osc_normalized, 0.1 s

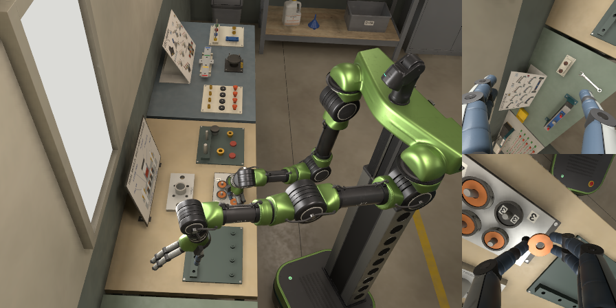R 467 -289 931, -1 3 -100, -30 95 3, 31, tips 0 -24 145, 12 24 147, -12 24 147. L 845 160 1351, 49 -4 -87, -87 -1 -49, 126, tips 0 75 145, 12 -74 147, -12 -74 147. Base. Camera 972 828 2561, -27 -63 -73, -93 35 4

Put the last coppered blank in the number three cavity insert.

[-0.036, -0.085, -0.017, 0.000, 0.000, 0.000, 0.74, 0.000, 0.000, 0.000, 0.000, 0.000, 0.000, 0.000, 0.000, 0.000, -0.002, -0.001, 0.000, 0.000, 0.000, 0.000, -1.00, 0.000, 0.000, 0.000, 0.000, 0.000, 0.000, 0.000, 0.000, 0.000, 0.000, 0.000, 0.000]
